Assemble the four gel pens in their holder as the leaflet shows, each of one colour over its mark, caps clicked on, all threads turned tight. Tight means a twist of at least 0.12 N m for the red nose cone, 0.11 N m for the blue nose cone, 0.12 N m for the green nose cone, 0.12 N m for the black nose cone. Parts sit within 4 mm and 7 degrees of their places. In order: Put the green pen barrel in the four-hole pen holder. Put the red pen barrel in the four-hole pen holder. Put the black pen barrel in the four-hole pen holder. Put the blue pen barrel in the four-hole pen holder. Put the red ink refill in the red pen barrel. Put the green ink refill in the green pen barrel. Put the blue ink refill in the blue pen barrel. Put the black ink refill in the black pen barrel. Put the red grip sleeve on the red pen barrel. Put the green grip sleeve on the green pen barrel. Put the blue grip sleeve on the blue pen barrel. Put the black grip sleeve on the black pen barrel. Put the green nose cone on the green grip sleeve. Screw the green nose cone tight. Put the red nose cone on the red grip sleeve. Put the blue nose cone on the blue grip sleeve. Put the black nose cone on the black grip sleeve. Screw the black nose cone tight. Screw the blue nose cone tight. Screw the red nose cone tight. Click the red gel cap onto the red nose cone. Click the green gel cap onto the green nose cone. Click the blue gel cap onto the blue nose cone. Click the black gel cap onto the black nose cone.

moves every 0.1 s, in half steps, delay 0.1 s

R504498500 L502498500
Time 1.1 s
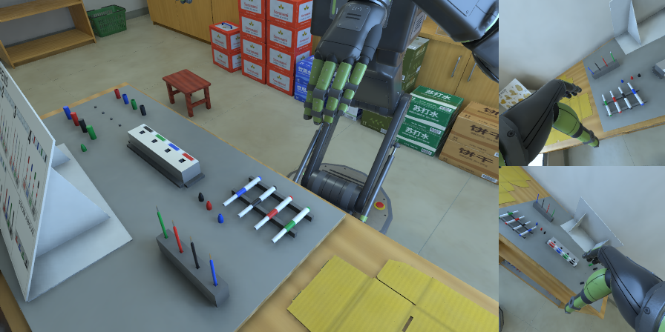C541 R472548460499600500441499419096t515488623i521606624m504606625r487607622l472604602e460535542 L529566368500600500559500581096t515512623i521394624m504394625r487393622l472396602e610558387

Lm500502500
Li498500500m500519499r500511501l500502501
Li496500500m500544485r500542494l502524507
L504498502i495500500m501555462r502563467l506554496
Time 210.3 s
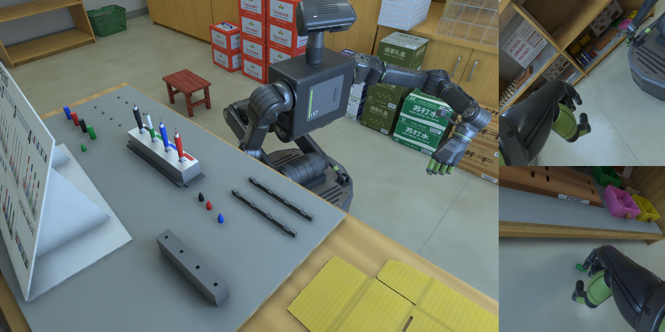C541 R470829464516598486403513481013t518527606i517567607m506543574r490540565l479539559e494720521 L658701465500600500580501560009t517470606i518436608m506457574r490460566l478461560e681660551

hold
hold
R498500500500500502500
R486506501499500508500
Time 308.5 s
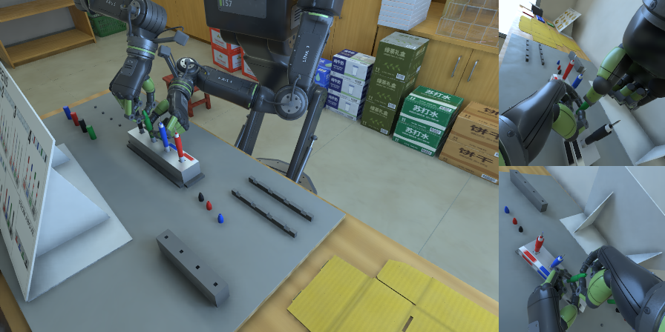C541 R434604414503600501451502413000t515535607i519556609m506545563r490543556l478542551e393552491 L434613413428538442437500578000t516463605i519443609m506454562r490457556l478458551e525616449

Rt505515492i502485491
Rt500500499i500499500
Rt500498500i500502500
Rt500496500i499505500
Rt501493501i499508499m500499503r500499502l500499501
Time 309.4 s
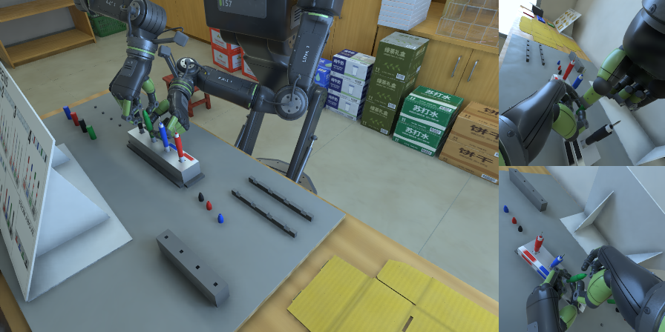C541 R434604414503600502451503413011t516528607i518564608m506543569r490540559l478541554e393552491 L435613413429538442437500577000t517464606i519443609m506454562r490457556l478458551e525616449

Rr500500502 Lt505476485i507527473
hold
Rr500500502l500500502
Rr500500502
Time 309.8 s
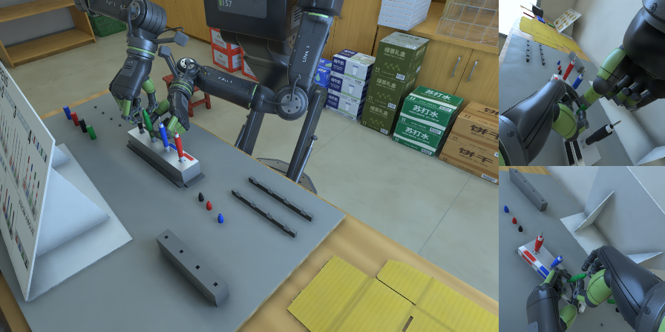C541 R434604414503600502451503413008t517531607i518564608m507543573r490540563l479539558e393552491 L435614413429538441437500577000t517464606i519444609m506454562r490457556l478458551e525616449

R502498502r500500502
Rr500500502 Lt503478487i506524478
R502498500498478500500 Lt502482491i505521482m500499498r500499498l500499499
R502498500498438500500e473498536 Lt501487494i504517486
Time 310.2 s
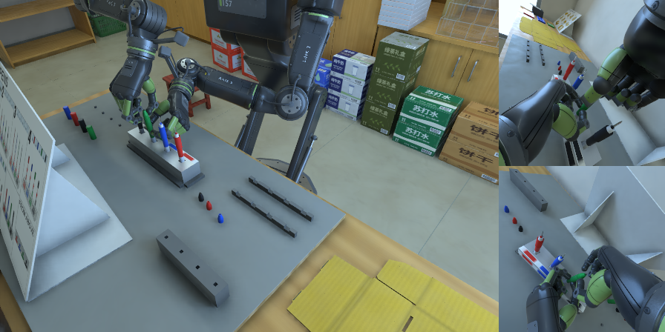C541 R434604414503600502451503413007t517531607i518564608m507543574r490540565l479539560e393552491 L435614413429538441436500577000t518464607i519444608m506454562r490457556l478458551e525616449

R502498500498414498500 Lt501488494i504516487m500500499r500499499
R502498500496410498500e473494540 Lt501486493i504517486m500501501
R502498500496412498500e482488527 Lt502482490i505520483r500500501l501501501
R502496500496416498500 Lt503479488i506522481
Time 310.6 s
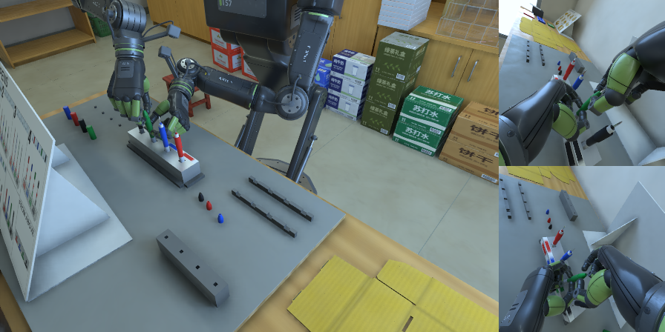C541 R435604413502600502503502400007t517531607i518564608m507543574r490540566l479539560e388552498 L435614413429538441436500577001t518465607i519444608m506454561r490456554l478457550e525616449

R504496498496420496500 Lt503477486i506523478m500500501
R502496498496420496500 Lt504474483i507525475
R504498500496418498500
R504498500496414498500
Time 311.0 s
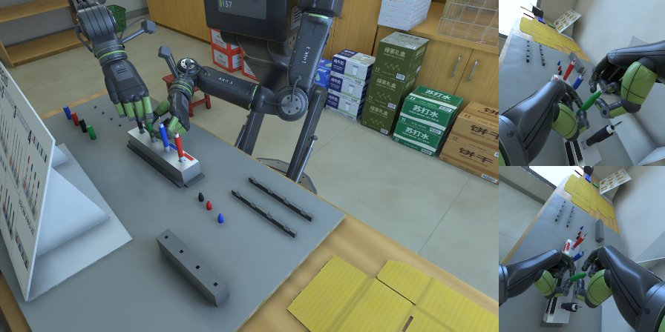C541 R435604413503600501559500419007t517531607i518564608m507543574r490540566l479539560e388554499 L435614413429538441436500577000t518465607i519444608m506455562r490456555l478458550e525617448

R504498500496408498500
R506498502496418498500
R506498502498452500500
hold
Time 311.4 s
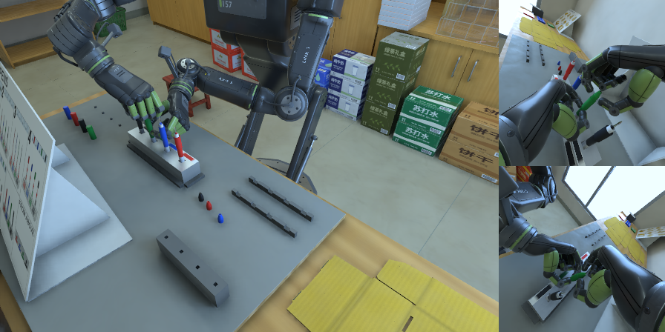C541 R435604413504600501595497469007t517531607i518564608m507543574r490540566l479539560e396559489 L435614413429538441436500577000t518464607i519444608m506455562r490456555l478458550e525617448

hold
hold
hold
hold
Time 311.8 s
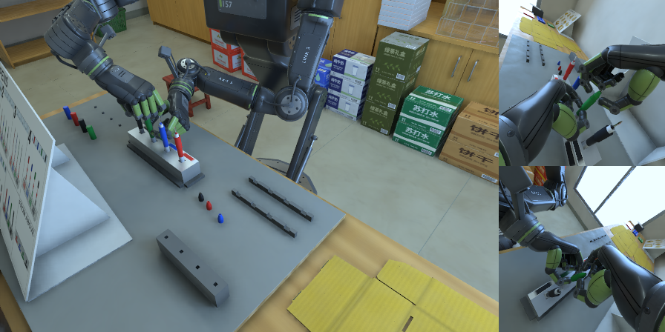C541 R435604413503600501597497476007t517531607i518564608m507543574r490540566l479539560e397559488 L435614413429538441436500577000t518464607i519444608m506455562r490456555l478458550e525617448

R500500502t501505500i501495500
hold
Rt500504500i500494500
Rt500497500i501494500m500500501
Rt500501497i501495497
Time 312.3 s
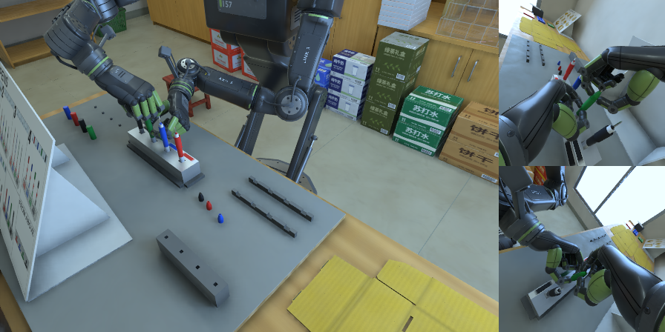C541 R435605413503600501597497475001t518535607i518559609m507543574r490540566l479539560e397559488 L435614413429538441436500577000t518464607i519444608m506455562r490456555l478458550e525617448

Rt502513492i503487491m500500498r500500498l500500498
Rt503524485i504480484m500500497r500500497l501500497
Rt504525483i506478482m500500497
Rt504526483i506476481m500500497r500500497l501501497
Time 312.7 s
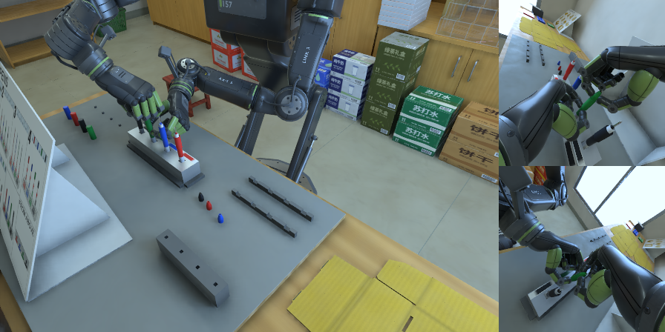C541 R435605413503600501597497475000t518535605i519557608m507543572r491540564l479539558e397559488 L435614413429538441436500577000t518464607i519444608m506455562r490456555l478458550e525617448

Rt504526482i506475480m500500497r500500497
Rm500500497l500500498
Rm500500497r500500497l500500498
hold
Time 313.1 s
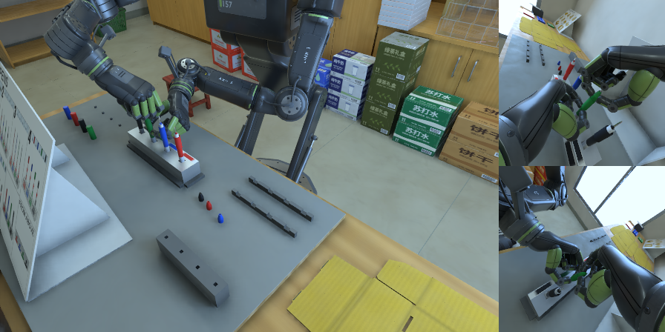C541 R435605413503600501597497475000t518536606i518557608m507543568r491540561l479540555e397559488 L435614413429538441437500577000t518464607i519444608m506455562r490456555l478458550e525617448

Rm500500497r499501497l500501498
hold
hold
Rm500501498r500501499l500501498
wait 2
R500498502500518500500i507474479m500501499r500501499
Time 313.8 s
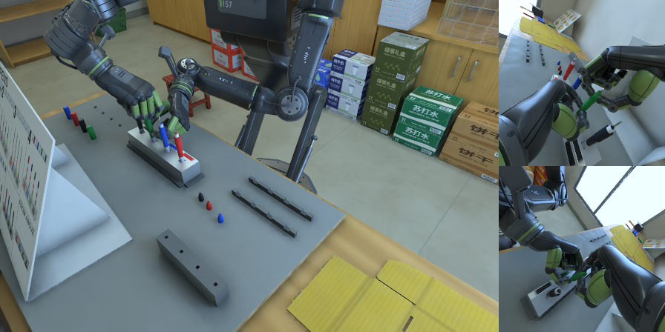C541 R435605413503600501597497475000t518536606i518557608m507544563r490542557l478541551e397559488 L435614413429538441437500577000t518464607i519444608m506455562r490456555l478458550e525617448

R500498500502538502500 Lt503474482i506526476
R500498502502546502500
R500498502500546502500
R500498502500544500500e478486526 Lt503476484i506525477
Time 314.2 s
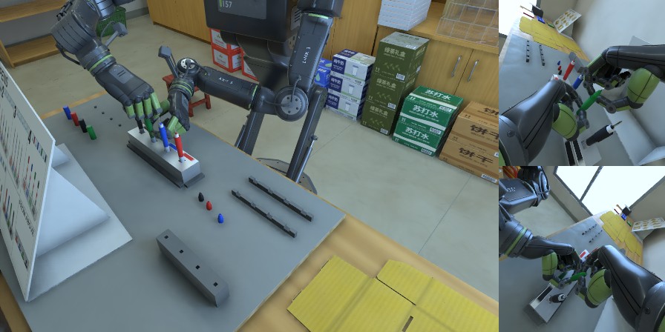C541 R435604413503600501587498451000t517536606i518557608m507545563r490542556l478541551e393559492 L435614413429538441437500577000t518464607i519444609m506455562r490456555l478458550e525617448

R500498500502542500500 Lt502480488i505522480m500500499l500499500
R500498500502526502500 Lt502485492i504519484m500499498r499499498l500499499
R500498500500510502500 Lt502489495i504516487m500500498
Lt502487493i504518485m501500500r499500500
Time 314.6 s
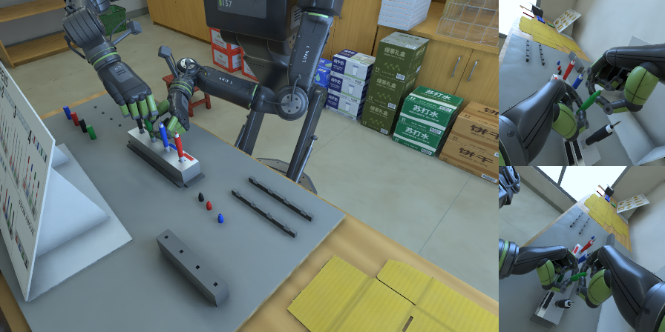C541 R435604413503600501574499432000t516536606i518557609m507545563r490542556l478541551e390557497 L435614413428538442437500577000t517464606i519444609m506454561r490456555l478457550e525616449

Lt503484491i505520483m500501501r500501501l500501501
R500498500500502500500 Lt503479488i506523480
R500498500500514500500 Lt504477486i507524477m500500501
R500498500500526502500 Lt504475483i507526474
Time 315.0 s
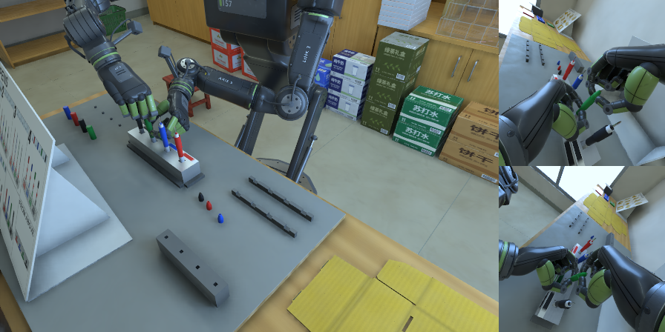C541 R435604413503600501572498431000t516536606i518557609m507545563r490542556l478541551e389557497 L435614413428538442437500577000t517464606i519444609m506455562r490457555l477458550e525616448

R500498500502532502500
R500498500502532500500 Ll501500500
R500498500500520500500t506523484i506477480r500501499
Rt507525482i507475478
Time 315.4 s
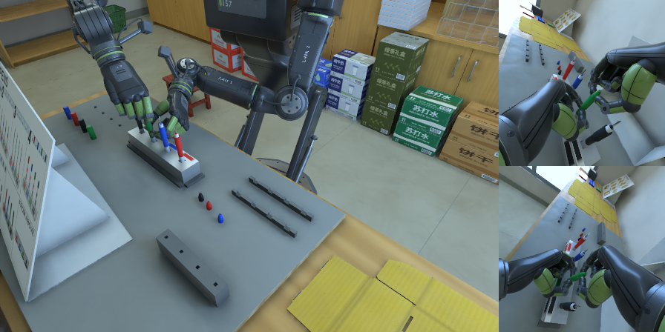C541 R435604413503600501555499417000t515536606i518557608m507545563r490542556l478541551e388555499 L435614413428538442437500577000t517464606i519444609m507455562r490457555l478458550e525616449

R502498500
hold
R502498500502504502500
R502498500502520502500
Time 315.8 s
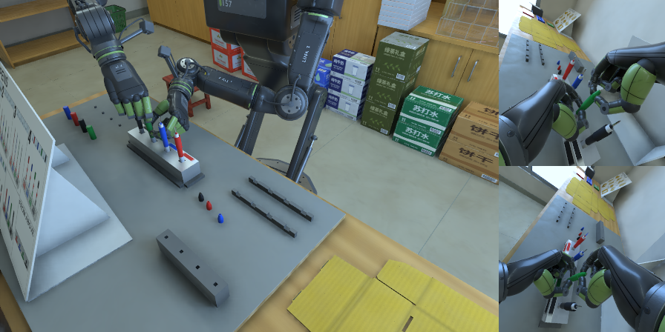C541 R434604413503600501554499416000t516536606i518557608m507545563r490543556l478541551e387554500 L435614413428538442437500577000t517463606i519443609m507455562r490457555l478458550e525616449

R502498500502534500500
R500498502500526500500 Lt505476485
hold
R502498500
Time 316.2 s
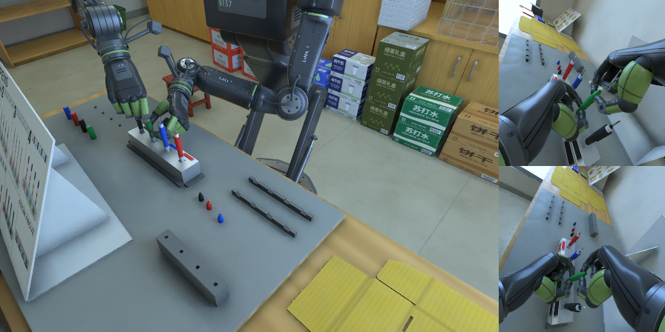C541 R434604413503600500540499408000t515536606i518557608m507545563r490543556l478541551e387553500 L435614413428538442437500578000t517463606i519443609m507455562r490457555l478458550e525616449

hold
Rt506520487i505480485
Rt502507497i502492496
Rt500499500i500501500
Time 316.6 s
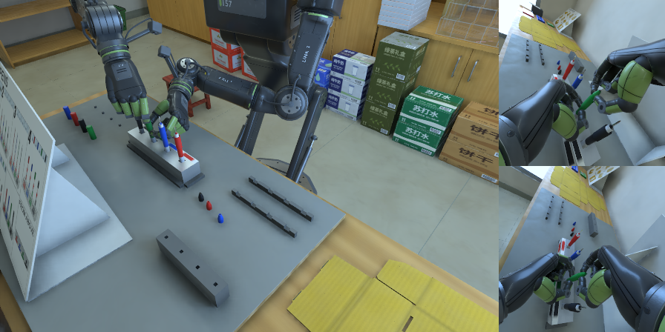C541 R434604413503600500540499408000t515536606i518557608m507545563r490543556l478541551e387553500 L435614413428538442437500577000t517463606i519443609m507455562r490457555l478458550e525616449

Rt500497500i499503500
Rt500494501i499506500
Rt501495500i499507499m500499505r500498504l500500503
Rt502497500i500504500m500498507l500499503 Lt504476485i507525476
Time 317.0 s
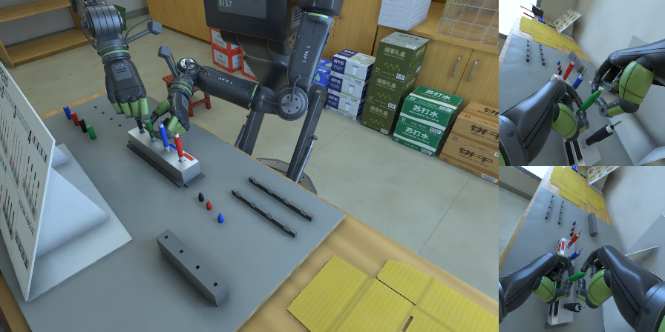C541 R434604413503600501539499408007t515531607i518561608m507545563r490543556l478541551e387553500 L435614413429538441436500577000t518464607i519444608m507455562r490457555l478458550e525616449

R502498502t502500500i500501500m500499508r500498507l501498506 Lt503480489i506522480
Rt501501500m500500506l500499503 Lt503478487i506523478
Rm500500504 Lt504476484i507525476
Rr500500502l500500502 Lt504474483i507525475
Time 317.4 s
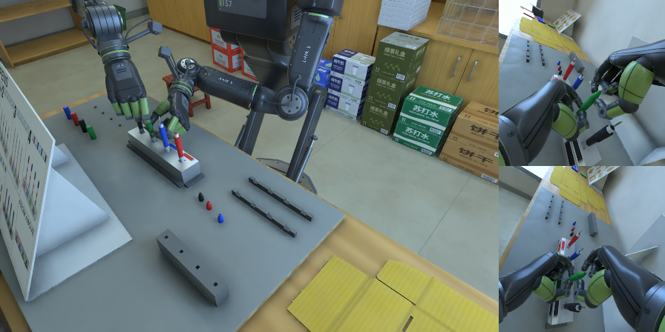C541 R434604413503600501539499408008t517530607i518564608m507544572r490540563l478540556e387553500 L435614413429538441436500577000t518464607i519444608m507455562r490457555l478458550e525616449

Rm500500502r500500502
Rr500500502
Rr500500502l500500501 Li507526475
Rl500500501
R502498500500494500500
R504498500500466500500l501499501
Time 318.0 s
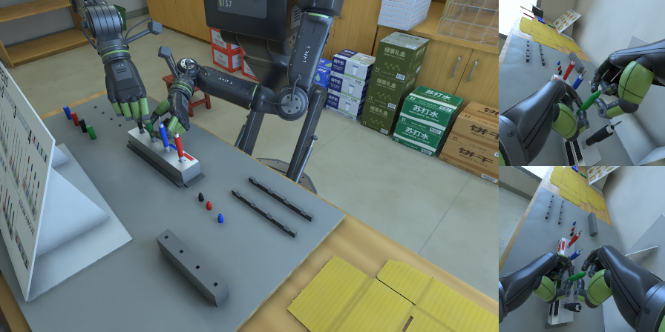C541 R434604413503600501540500408008t517531606i518563608m507543574r490540566l478540559e387553500 L435614413429538441436500577000t518464607i519444608m507455562r490457555l478458550e525616449

R508498503500436500500
R506498500498420500500
R506496500496412498500
R506498500496428498500e531512460
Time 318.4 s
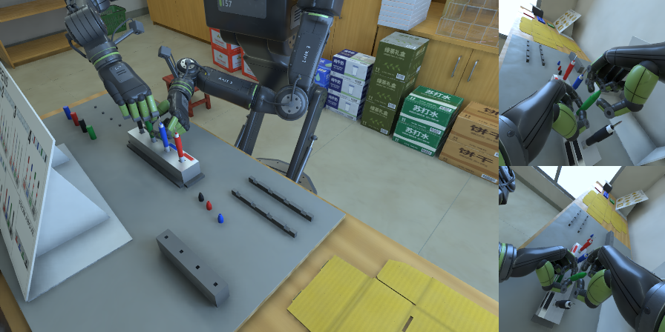C541 R435604413502600502577499436008t517531606i518563608m507543574r490540566l479539560e389556497 L435614413429538441436500577000t518464607i519444608m507455562r490457555l478458550e525616449

R504498500498464498500
R502496502500490500500
hold
R502498502
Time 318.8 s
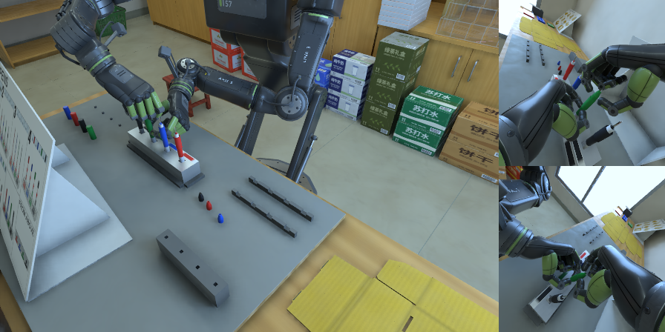C541 R435604413503600502590498457008t517531606i518563608m507543574r490540566l479539560e394558492 L435614413429538441436500577000t518464607i519444608m507455562r490457555l478458550e525616449

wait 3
Rt500505500i500495500
R500498500500500502500
Ri500494500
R502498502t501497500i501494500
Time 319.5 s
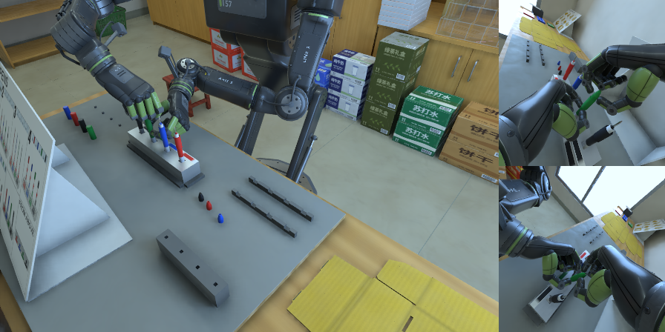C541 R435604413503600502590498457003t517534607i518560608m507543574r490540566l479539560e394558491 L435614413429538441436500577000t518464607i519444608m507455562r490457555l478458550e525616449

Rt500497499i500499499
Rt501509495i502491494m500500498r500500498l500501499
Rt502521488i504482486m500500497r500500497l500500498
Rt504526483i506477481m500500497l501500497
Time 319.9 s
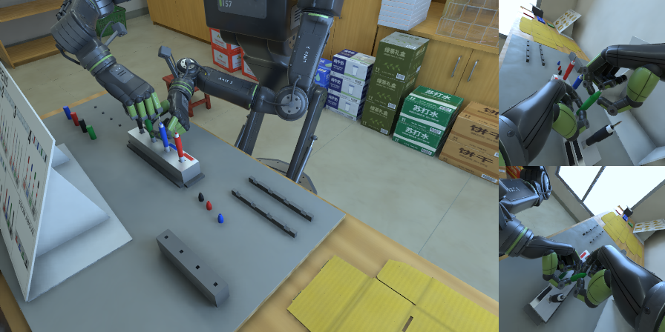C541 R435604413502600502590499457002t518533606i519556607m507543574r490540566l479539559e394558491 L435614413429538441437500577000t518464607i519444608m507455562r490457555l478458550e525616449

Rm500500497r500500497l501500497
Rt504526482i506475480m500500497r500500497
Rm500500497r500500497l500500498
Rt504525482m500500497r500500497l500500498
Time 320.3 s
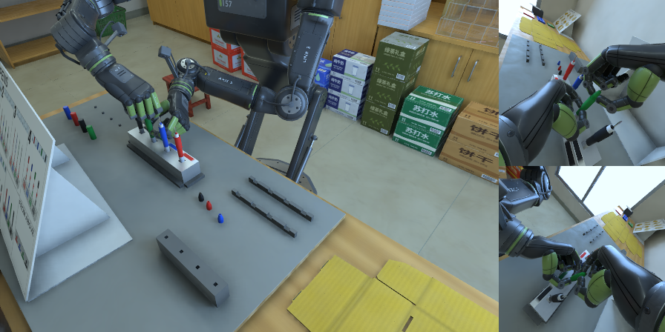C541 R435604413502600501590499457000t518536606i518557608m507544570r491540562l479539556e394558491 L435614413429538441436500577000t518464607i519444608m507455562r490457555l478458550e525616449

hold
Ri507474478m500500497r499500497l500501498
hold
Rm500500497r500501498l500501498
hold
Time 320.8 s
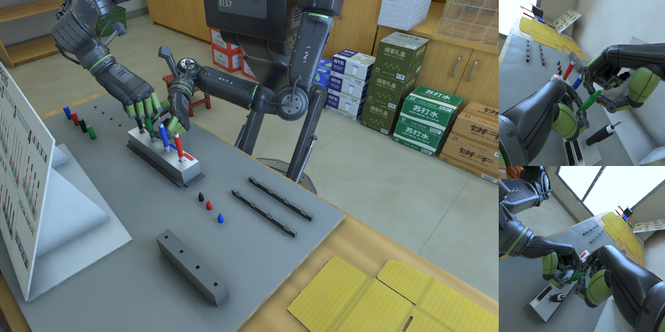C541 R435604413502600501590498457000t518536606i518557608m507544565r490540558l479540553e394558491 L435614413429538441437500577000t518464607i519444608m507455562r490457555l478458550e525616449

hold
R502500500500518500500m500501499r499501499l500501499
R500500500500538500500
R498500502500546502500
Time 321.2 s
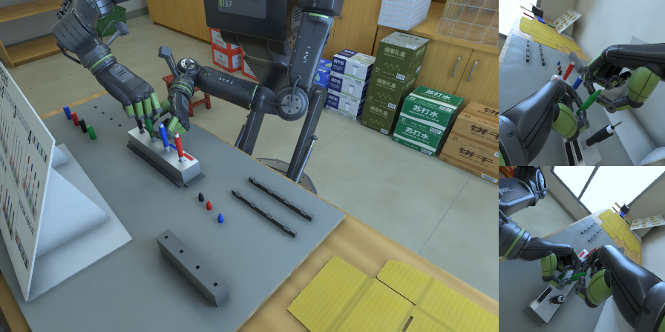C541 R435604413503600501586498449000t517536606i518557608m507544563r490541557l478541551e393558492 L435614412429538441437500577000t518464607i519444608m507455562r490457555l478458550e525616448

R498500502502546502500r500502499
R498500500502546502500
R498500500500544502500
R498500500500528500500
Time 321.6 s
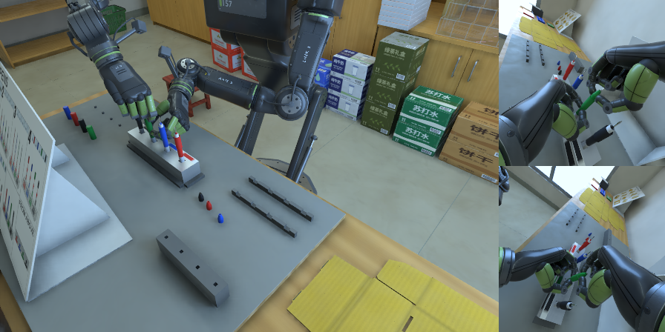C541 R435604413502600501565500424000t515536606i518557608m507545563r490543556l478541551e389555497 L435614413429538441437500577000t518464607i519444609m507455562r490457555l478458550e525616448

hold
hold
R500500500500520502500
R500500500500536502500e496478504
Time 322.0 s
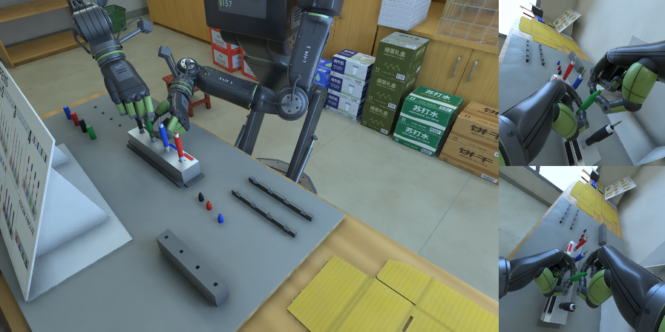C541 R435604413503600501559499419000t515536606i518557608m507545563r490543556l478541551e388554499 L435614413429538441437500577000t518464607i519443609m507455562r490457555l478458550e525616448

R500500500500528502500
hold
hold
R498500500500502500500
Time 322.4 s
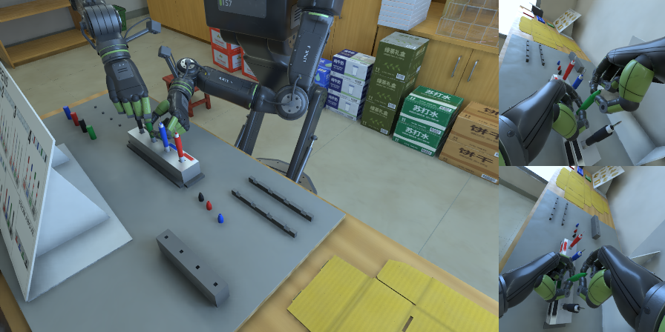C541 R435604413502600501545500410000t514536606i518557608m507545563r490543556l478541551e387551500 L435614413429538441437500577000t518464607i519443609m507455562r490457555l478458550e525616449

R498500500500504500500
R498500500502514500500
R498500502502528500500
R498500502502534502500
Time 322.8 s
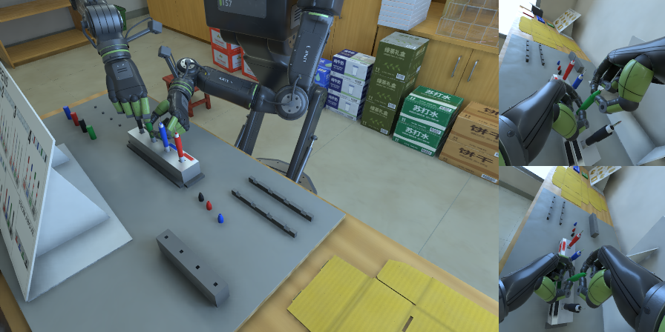C541 R435604413503600501538500408000t514536606i518557608m507545563r490543556l478541551e387551500 L435614413428538442437500577000t517463607i519443609m507455562r490457555l478458550e525616449

R498500502500532502500
R500500500500522502500
hold
Rt509525482
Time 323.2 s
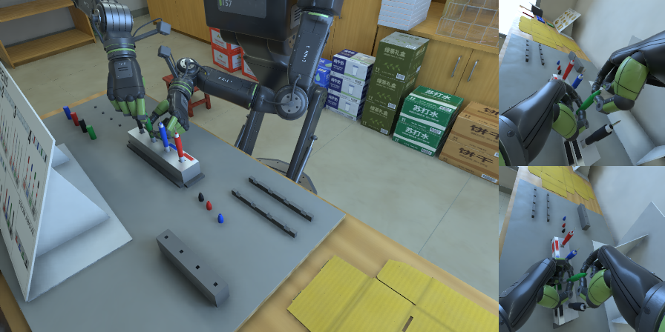C541 R435604413502600501521500402000t514536606i518557608m507545563r490543556l478541551e387549500 L435614413428538442437500578000t517463606i519443609m507455562r490457555l478458550e525616449

hold
R500500500500504500500
R500500500502520500500
R500500502502534500500
R502500502500526502500
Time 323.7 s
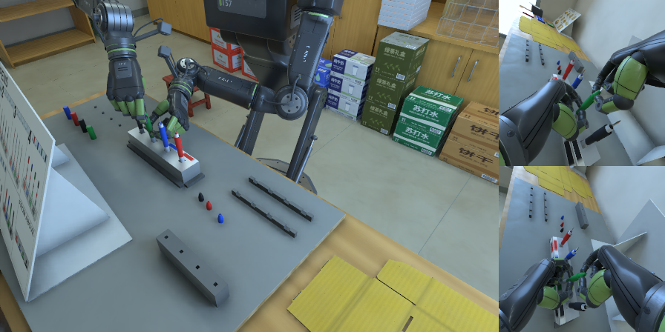C541 R434604413502600501518500402000t514536606i518557608m507545563r490543556l478541551e387549499 L435614413428538442437500578000t517463606i519443609m507455562r490457555l478458550e525616449

Rt508525481i506476480
hold
R502500500502502500500
hold
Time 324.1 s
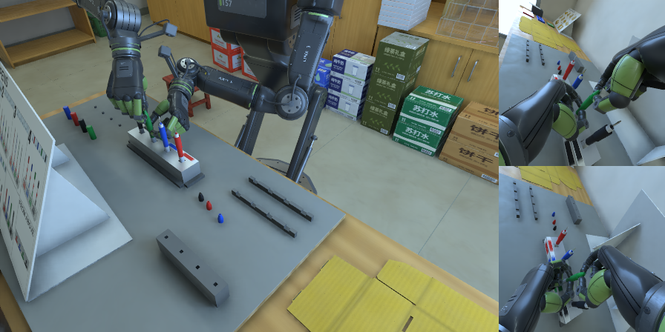C541 R434604413502600501504501400000t515536606i519556608m507545563r490543556l478541551e388549499 L435614413428538442437500577000t517463606i519443609m507455562r490457555l478458550e525616449

hold
Rt508524482i506477481 Lt503481489i505522481
Rt508520486i505480485m500501499 Lt501493497i501509495
Rt507516489i503484489 Lt500501500i500499500
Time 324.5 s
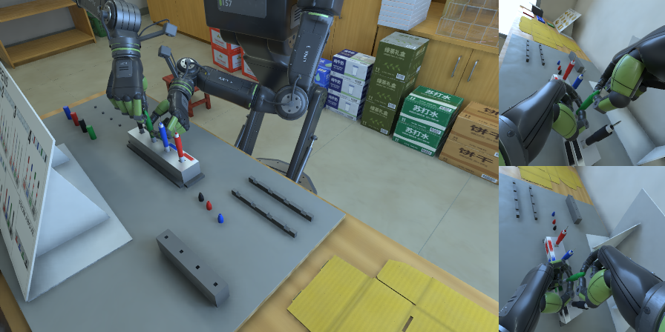C541 R434604413502600501504501400000t515536606i519556608m507545563r490543556l478541551e388549498 L435614413429538442437500577000t517463606i519443609m507455562r490457555l478458550e525616449

Rt506514491i503486491 Lt500503501i500497500
Rt505513492i503488492 Lt500506502i500495500
Rt503508495i502491495l500501500 Lt500507500i499493498m500501505r500502504l501502504
Ri502492496 Lt500504499m500501506r500501503l500501503
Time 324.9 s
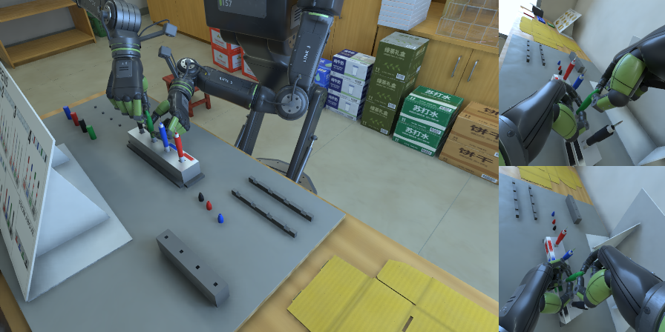C541 R434604413502600501503501400000t520535606i519556608m507546562r490543556l478541551e388549498 L435614413429539441436500577004t517467607i518440609m507455562r490457555l478458550e525616449

R502500502t500508496 Lt501500499i500498499m500500506r500502506l501502505
Ri500491494 Lm499500506
Li500501500m499501505
Lm500501504r500500502l500500502
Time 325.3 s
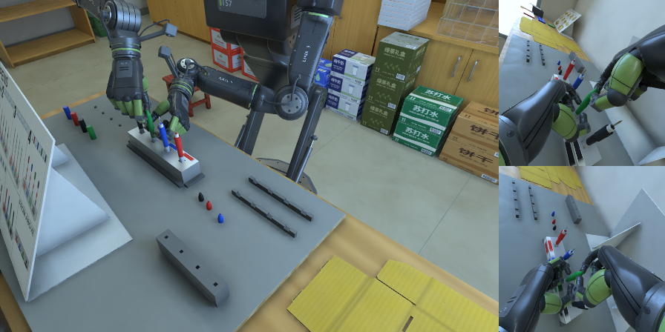C541 R434604413502600501503501400001t521535606i520556608m507546562r490543556l478542551e388549498 L435614413429539441436500577009t517470606i518435608m507455569r490459561l478460555e525616449

Ri502492496 Lr500500502
Li500501500r500500502l500500502
Lt500501500m500500501r500500502
Lr500500502l501500502
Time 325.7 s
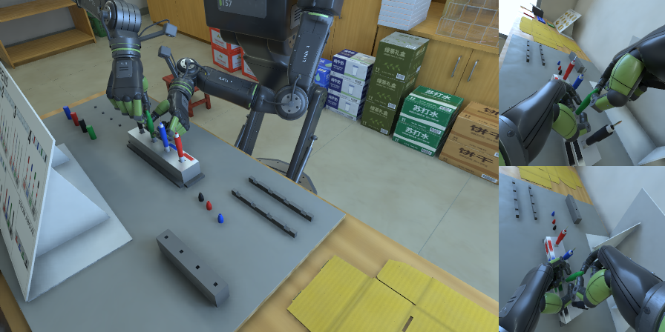C541 R434604413502600501503501400001t521535606i519556608m507546562r490543556l478542551e388549498 L435614413429538441436500577008t518469606i518436608m506457573r490460564l478461558e525616449

R502500500
Rt500506497i500494496 L506498504t500499500i500501500
Rt500502499i500498499 L521498516t500499500
Rt500499500i500501500 L538498527t500502500i500497500
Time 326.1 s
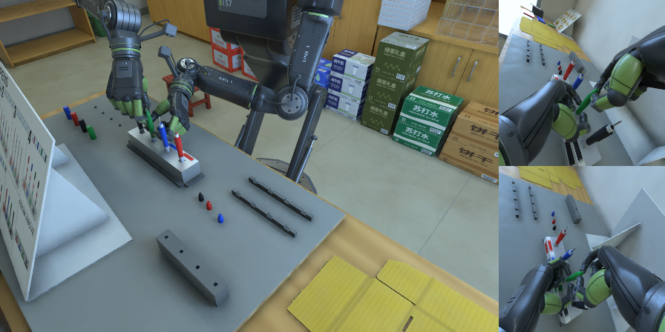C541 R434604413502600501503501400001t520535606i520556608m507546562r490543556l478542551e388549498 L435614413429538441436500577008t518470606i518436608m506457574r490460566l479461560e525616449

Rt500496500i500504500 L550496528502502496500
R502496502t500494500i500507500m500500501 L563496519505506488500e551508488
R502476500t499494501i499508500m500499505r500499502l500499501 L586494501510514473500e576506480
R500456500498500500500t498498500m500498507r500498506l500498503e498474504 L606492482513522459500e597506492
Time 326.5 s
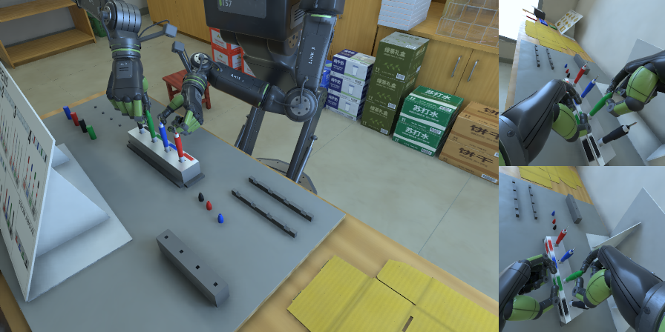C541 R434604413502600502503502400006t520531606i519560608m507546562r490543556l478542551e388549498 L445614418429542444438501579011t518471606i518434608m506457574r490460566l479461560e533619449

R492446505494500502500t498500500i499502500m500498507r500498504l501498506 L613490469516526453500e602492478
R473450516486502501500i499500500m499499507r500498506l501499503 L608492456518526449500e592472451
R437470531474506502500r500499505l501498503 L583496438518528447500e567456433
R408494543462508503500l501498503 L552498420518528447500e542448427
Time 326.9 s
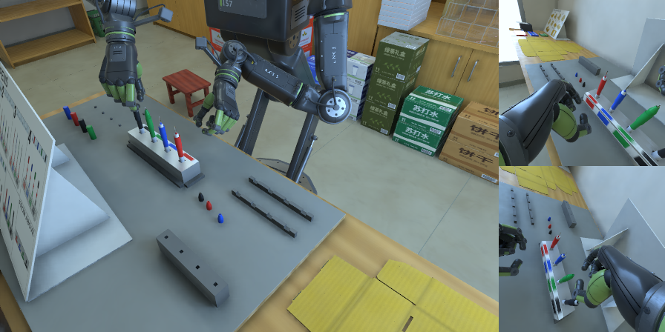C541 R432594414502600496503496400010t518529606i518565608m507543571r490541561l478540555e385544503 L469614412440570462455509589011t518472606i518434608m506457574r490460566l479461560e554616443

R406518547456508503500r500500502l500499504 L524500400518528447500e510442423
R423534540454508502500r500500501l500500502 L503502382520528447500e484436421
R450552528458508503500r500500501 L492504371520528447500e462434425
R475560518464508501500m500500501 L488506371518526449500e447436434
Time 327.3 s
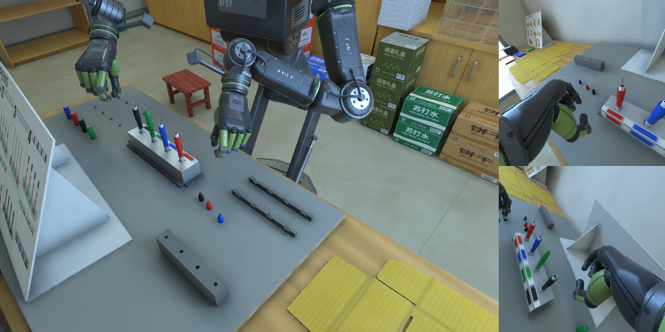C541 R413597422498594466497466406010t518529606i518565608m506543573r490540565l478538559e377554527 L476615392466593484479509597011t518472606i518433608m506457574r490460566l479461560e558604427

R493554509474506500500 L487514389515522457500e444446449
R502538506484502501500 L489520413513518467500e451458466
R502516502492502501500 L494526453506510480500
R502504502 L499528484501504492500
